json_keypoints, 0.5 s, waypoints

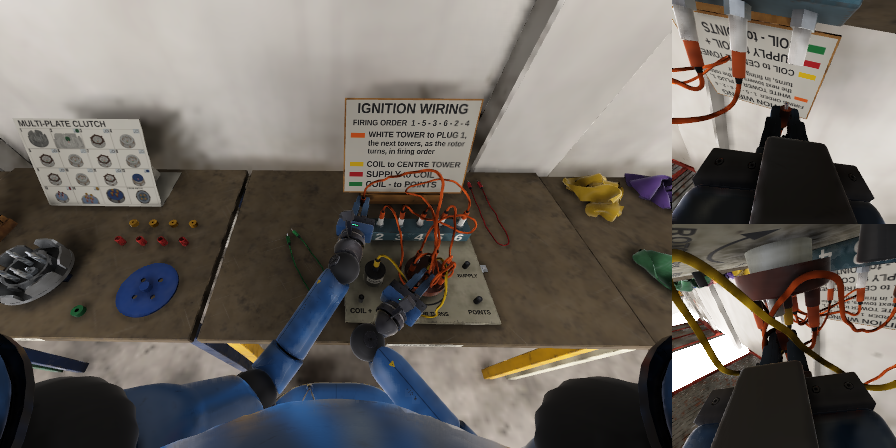R 401 -228 112, 70 -72 0, 72 70 0, 13. L 614 -77 161, 96 -26 -1, 26 96 1, 13. Base. Head 0 52. Camera 105 1 710, 62 0 -79, 0 -100 0
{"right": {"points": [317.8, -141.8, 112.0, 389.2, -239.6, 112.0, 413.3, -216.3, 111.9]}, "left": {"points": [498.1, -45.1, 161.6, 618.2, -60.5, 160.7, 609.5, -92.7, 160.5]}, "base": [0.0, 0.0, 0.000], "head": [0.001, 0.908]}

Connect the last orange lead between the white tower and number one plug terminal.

{"right": {"points": [318.2, -142.3, 112.2, 394.5, -235.4, 112.0, 408.9, -221.5, 112.0]}, "left": {"points": [497.6, -44.4, 130.7, 615.9, -67.1, 128.9, 610.4, -86.7, 128.8]}, "base": [0.1, -0.1, 0.000]}
